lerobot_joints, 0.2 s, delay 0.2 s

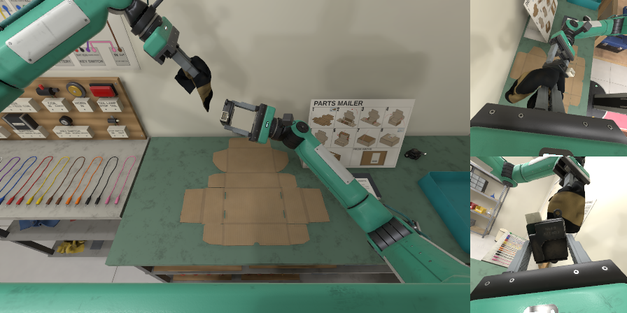R joints 34 24 -38 95 134 -42 -121, 609 11 357, 13 96 26, 74 -26 61, 63. L joints 91 40 -70 93 111 -78 -31, 630 103 484, 5 -61 -79, -100 -9 1, 3. Torso joints 712. Base. Head 0 50. Camera 134 -2 739, 64 0 -77, 0 -100 0
{"right_j1.pos": 34.0, "right_j2.pos": 24.1, "right_j3.pos": -38.4, "right_j4.pos": 94.8, "right_j5.pos": 133.6, "right_j6.pos": -42.0, "right_j7.pos": -121.1, "right_grip.pos": 58, "left_j1.pos": 90.6, "left_j2.pos": 40.5, "left_j3.pos": -70.1, "left_j4.pos": 92.7, "left_j5.pos": 111.4, "left_j6.pos": -77.8, "left_j7.pos": -31.0, "left_grip.pos": 3, "t1.pos": 712.4, "forward.pos": 0.0, "left.pos": 0.0, "turn_left.pos": 0.0, "pan.pos": 0.1, "tilt.pos": 50.0}

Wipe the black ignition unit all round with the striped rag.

{"right_j1.pos": 29.5, "right_j2.pos": 6.9, "right_j3.pos": -26.4, "right_j4.pos": 82.0, "right_j5.pos": 150.0, "right_j6.pos": -63.7, "right_j7.pos": -140.2, "right_grip.pos": 49, "left_j1.pos": 88.2, "left_j2.pos": 37.2, "left_j3.pos": -73.5, "left_j4.pos": 93.8, "left_j5.pos": 107.8, "left_j6.pos": -72.3, "left_j7.pos": -29.0, "left_grip.pos": 2, "t1.pos": 712.3, "forward.pos": -0.2, "left.pos": -0.1, "turn_left.pos": -0.1, "pan.pos": 0.1, "tilt.pos": 50.0}
